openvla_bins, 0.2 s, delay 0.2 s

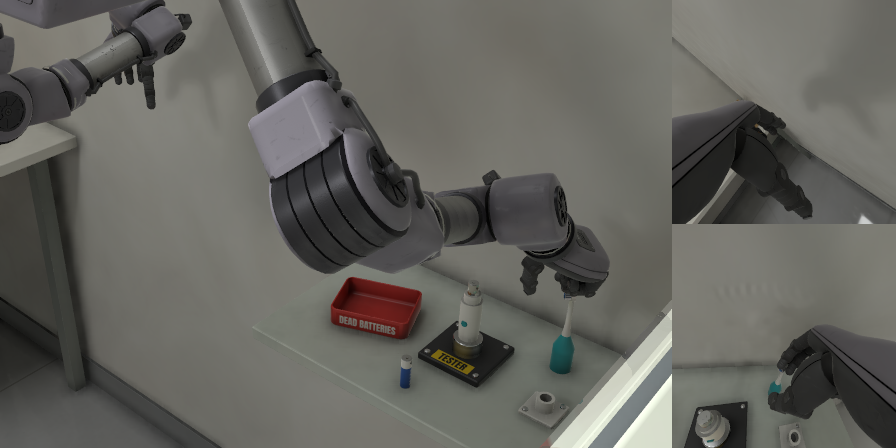R 274 75 1162, -14 63 77, 93 -19 32, 35, tips 15 22 124, 23 71 125, 5 72 125, -11 40 66, -27 38 59. L -344 -240 1600, 1 83 55, 40 50 -77, 96, tips 15 12 123, 26 -105 124, 5 -106 125, -16 -106 122, -40 -102 103. Base. Camera 818, 1 -86 -52

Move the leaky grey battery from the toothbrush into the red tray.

109 133 145 130 137 134 92 128 128 128 128 128 128 128 128 128 128 128 128 128 128 128 128 128 128 128 128 128 255 128 128 128 128 128 128 128 128 128 128 128 128 128 128 128 128 128 128
